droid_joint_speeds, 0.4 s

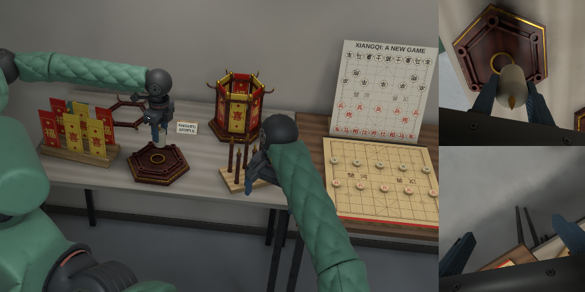R joints 151 79 -121 127 -64 106 -131, 498 -434 300, 0 0 -100, 0 100 0, 110. L joints 102 36 -96 106 99 -89 -21, 741 80 124, 1 0 -100, 100 0 1, 37. Torso joints 461. Base. Camera -432 -790 1256, 68 37 -63, 51 -86 4

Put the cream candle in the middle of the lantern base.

[0.00, 0.00, 0.00, 0.00, 0.00, 0.00, 0.00, 0.00, -0.07, 0.02, -0.04, 0.11, -0.08, 0.07, 0.08, 0.75, 0.000, 0.000, 0.000, 0.000]
